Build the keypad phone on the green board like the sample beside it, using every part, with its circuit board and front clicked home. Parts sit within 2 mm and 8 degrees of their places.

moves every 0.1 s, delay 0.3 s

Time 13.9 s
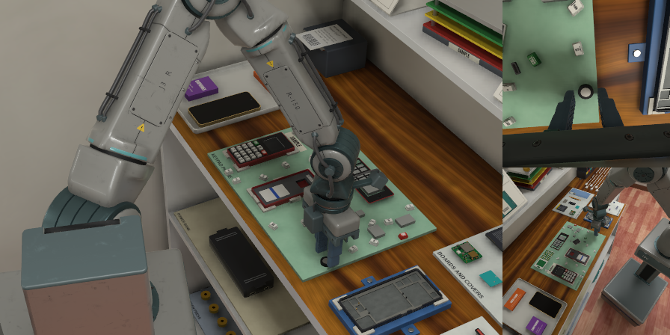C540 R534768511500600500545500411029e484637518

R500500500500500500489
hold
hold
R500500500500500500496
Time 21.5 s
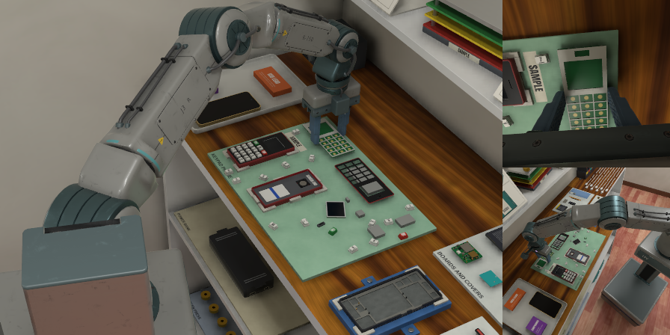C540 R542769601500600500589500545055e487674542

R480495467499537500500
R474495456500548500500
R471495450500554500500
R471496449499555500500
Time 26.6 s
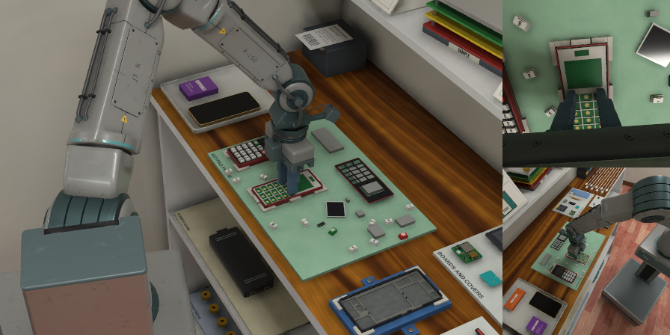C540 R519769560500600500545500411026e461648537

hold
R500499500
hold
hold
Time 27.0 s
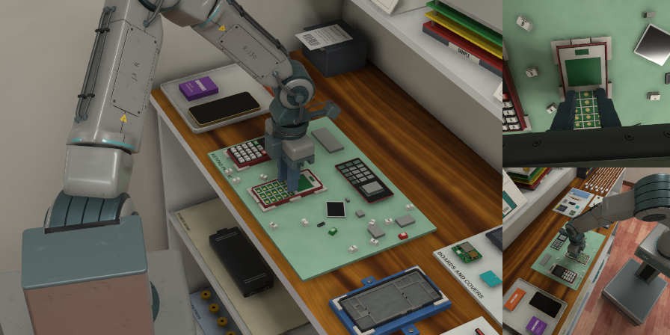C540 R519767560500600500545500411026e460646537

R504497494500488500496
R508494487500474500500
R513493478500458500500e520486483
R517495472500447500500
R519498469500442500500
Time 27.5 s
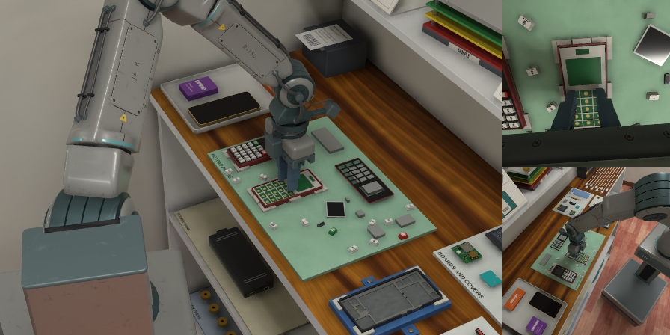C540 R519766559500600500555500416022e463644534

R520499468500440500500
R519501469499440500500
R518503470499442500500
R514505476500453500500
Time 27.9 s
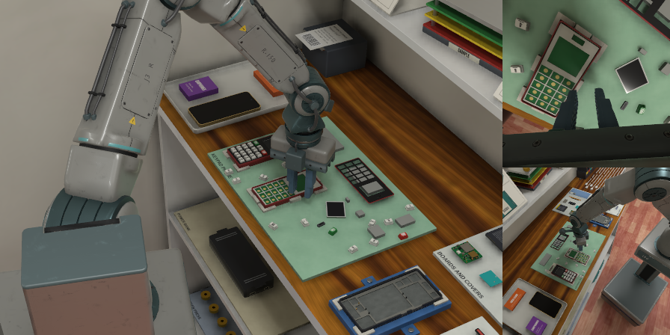C540 R525764549500600500594500465022e472639527

R510506483500467500500
R504506492500482500500
R501505498
Re499502504
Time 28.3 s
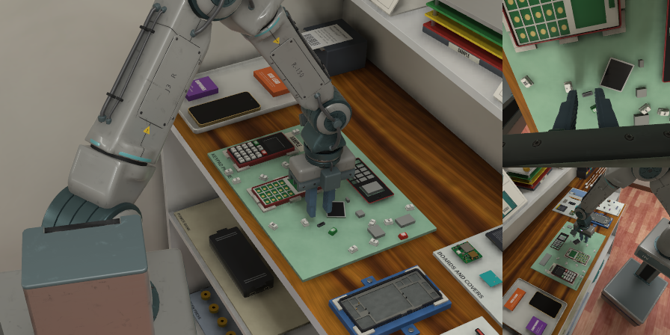C540 R533765537500600500590500543022e485636515

hold
hold
hold
R500506500
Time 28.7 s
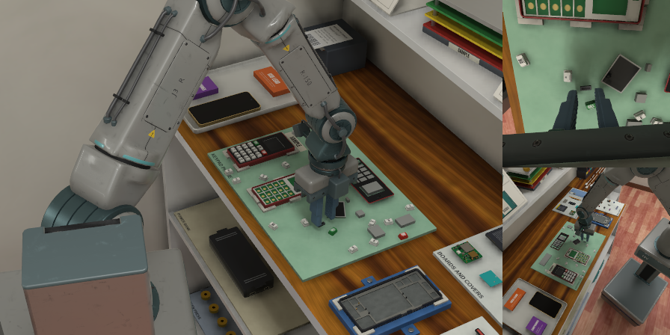C540 R534767535500600500582500557022e488636514

R499512500
R500511500
R500506499
hold
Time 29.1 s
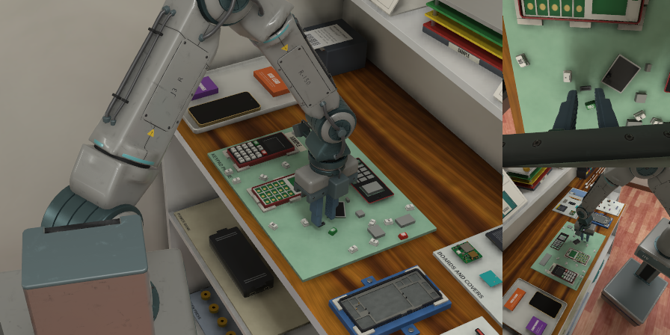C540 R534768535500600500583500556022e488637515

R500501500500500500491
hold
R500500500
hold
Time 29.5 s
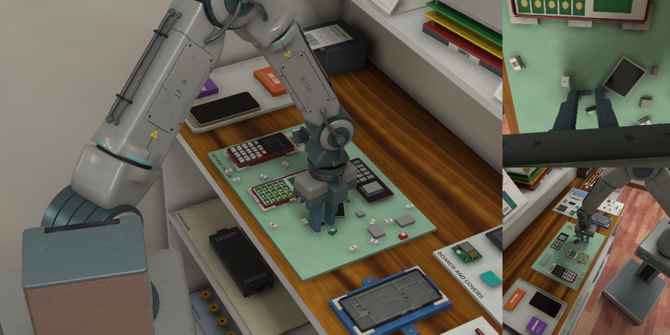C540 R534771535500600500583500556022e490639515

R500498500
R500490500500500500497
R500481501500502500500
R498483507500512500500
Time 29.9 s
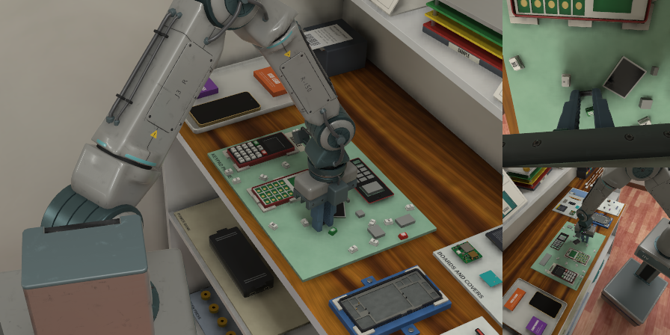C540 R534771535500600500583500556015e490639515

R498491516500525500500
R497497527500541500500
R496497534500553500500
R495497538500558500500
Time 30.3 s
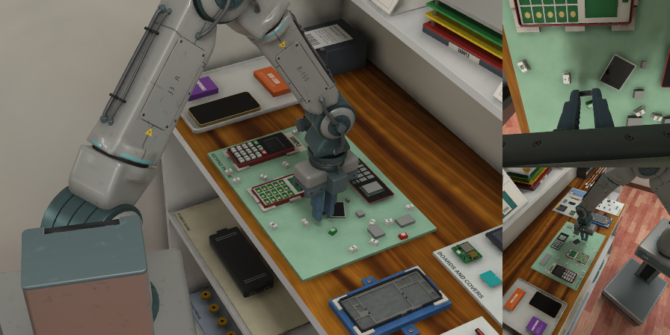C540 R534765537500600500589500547015e486636515

R495499539500560500500e472521534
R496500538500560500500e472524534
R495501537500558500500
R497502530500547500500
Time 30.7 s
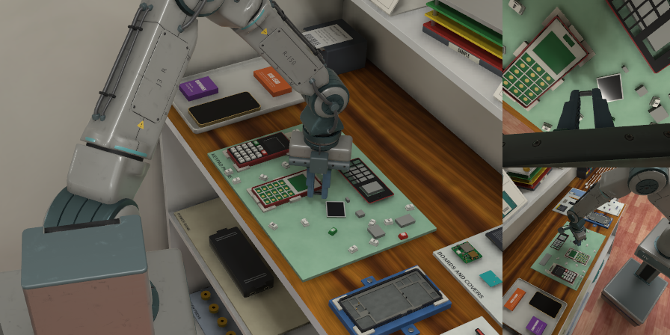C540 R532764551500600500597500474015e478640525

R498503520500533500500
R499503510500518500500
R499503503
hold
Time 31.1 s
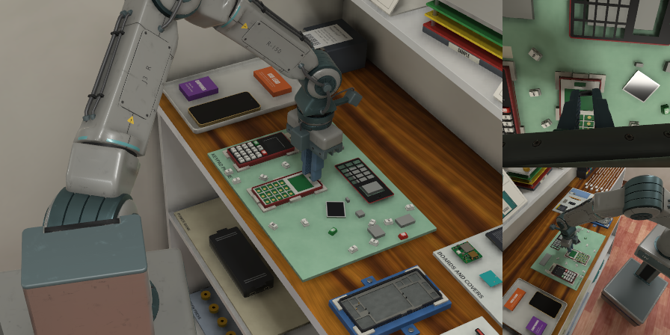C540 R530764564500600500554500416015e468650538

hold
hold
R500500500
R500501500
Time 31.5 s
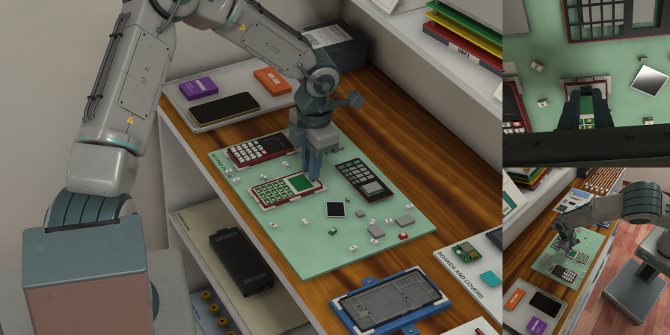C540 R530765566500600500545500411015e466652540

R500505500
R500509500
R500508500
R500505500
hold
R500501500500500500505
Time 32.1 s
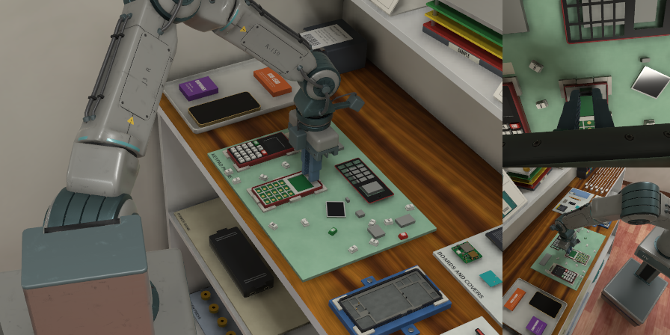C540 R530768566500600500545500411015e467654540

hold
hold
hold
R500499500
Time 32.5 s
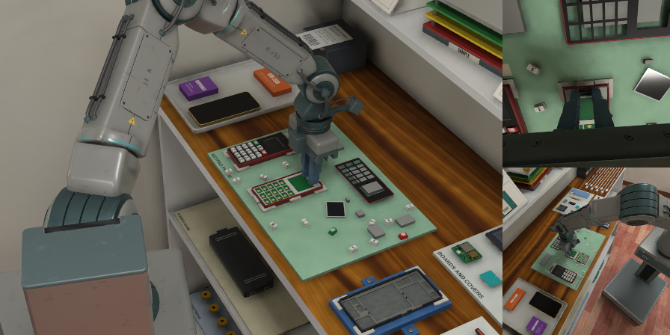C540 R530769566500600500545500411020e467654541

R500494500
R501489498500501500531
R505488490500507500500
R511492479500515500500
R519497465500524500500
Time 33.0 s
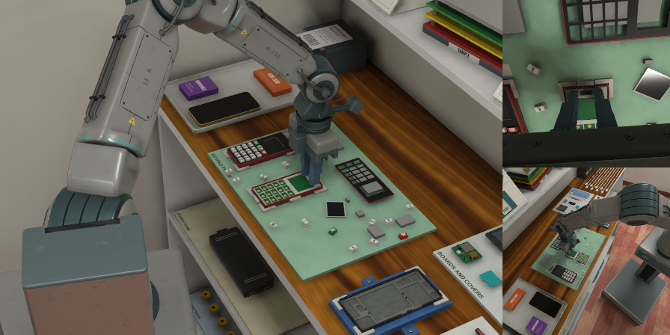C540 R530768566500600500545500411020e467654540

R524500456500530500500e513500495
R521504461500527500500
R515506473500519500500
R507506487500510500500
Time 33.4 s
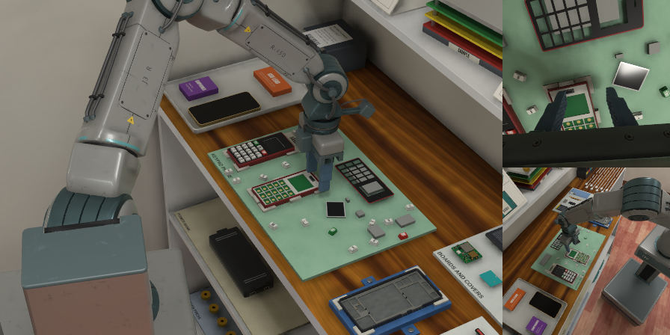C540 R534764558500600500527500404051e469651538

R502505495
hold
hold
hold
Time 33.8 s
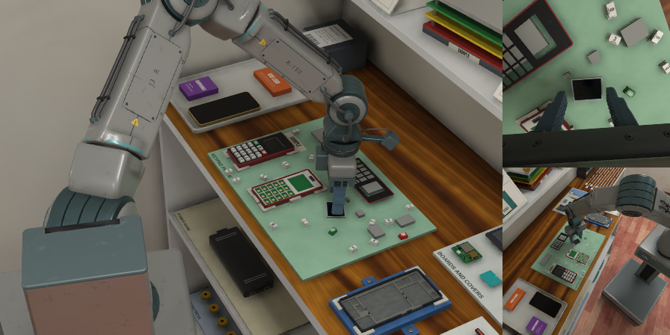C540 R541766546500600500497500400051e474652537

R500506500
R500512500
R501511500
R501505500
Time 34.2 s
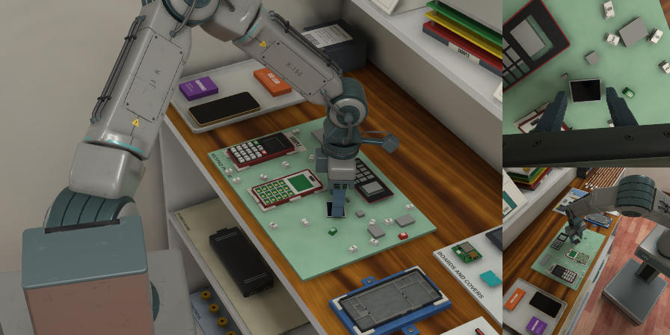C540 R541767546500600500497500400051e474653537

R500502500
R499501500500500499489
hold
R500500500500500500500
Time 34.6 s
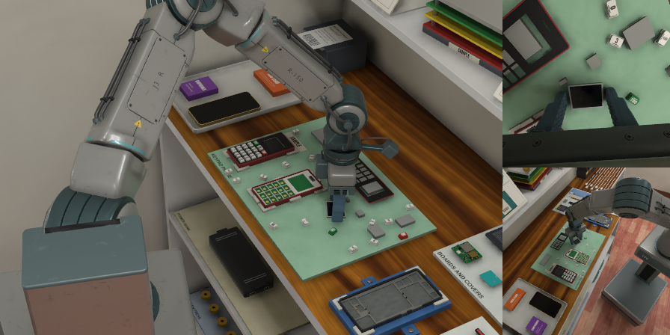C540 R541771546500600500497500400051e475655538

hold
R500498500
R500489500500500500495
R499481501500499500500
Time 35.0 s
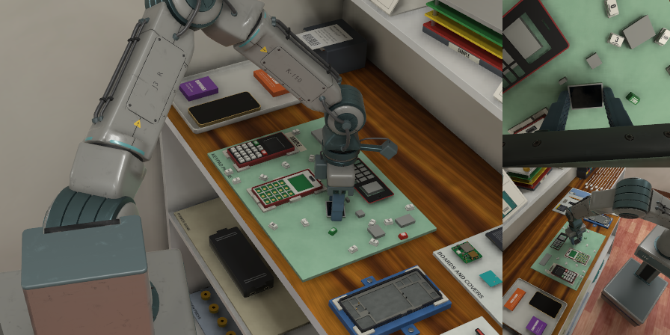C540 R541771546500600500497500400043e475655538

R492483508500493500500
R483490518500486500500
R472495531500476500500
R467497538500470500500
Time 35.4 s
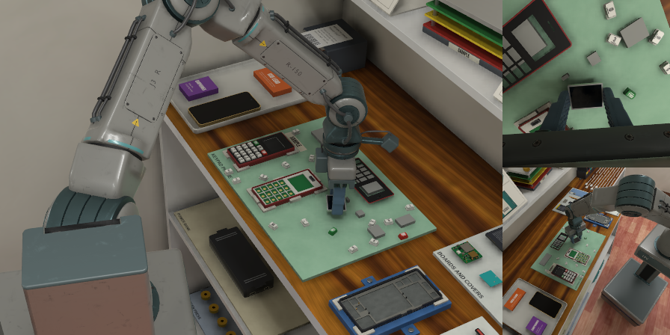C540 R541766546500600500499500400043e474653537

R470500534500473500500e480499505
R478502524500481500500
R489503512500490500500
R496503504
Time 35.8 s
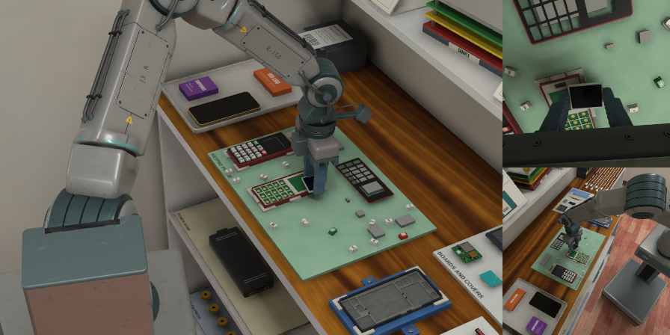C540 R529764559500600500533500406043e467649537

hold
hold
hold
hold
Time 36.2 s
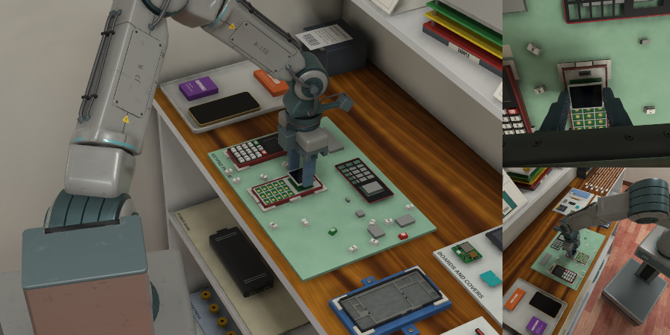C540 R525765564500600500545500411043e463650539

hold
R501504500
R501508500
R500508500
R499505500
hold
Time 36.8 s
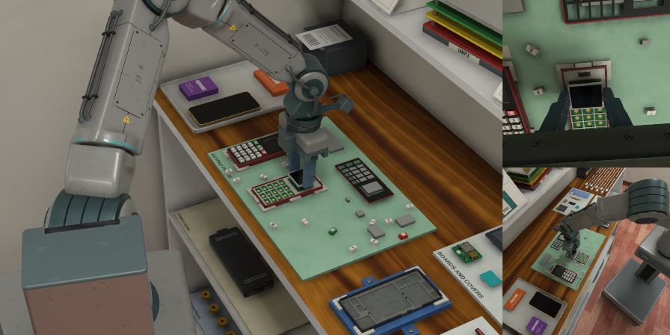C540 R525766563500600500545500411043e463650539

hold
hold
R500499501
R500498501
R500499500
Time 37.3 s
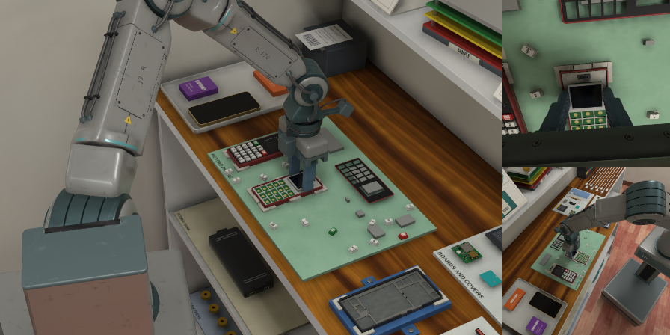C540 R525768563500600500545500411043e464651539

R500501500
hold
hold
hold
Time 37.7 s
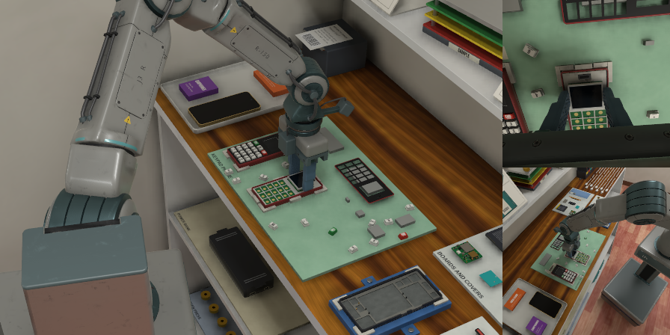C540 R525768563500600500545500411043e464651539

R500500500500500500510
R500500500500500500506
hold
hold
